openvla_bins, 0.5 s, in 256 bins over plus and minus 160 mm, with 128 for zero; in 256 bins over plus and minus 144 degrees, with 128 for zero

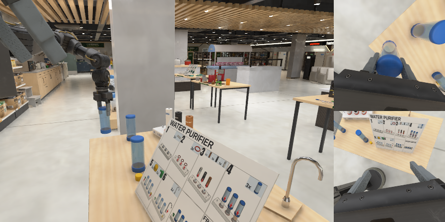R -190 -84 298, 32 73 60, 78 16 -61, 110. L -355 11 1169, 1 97 26, 83 14 -53, 56. Base. Camera 480, 0 -97 -26

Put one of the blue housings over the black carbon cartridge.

128 128 128 128 128 128 255 128 121 126 128 128 128 93 128 128 128
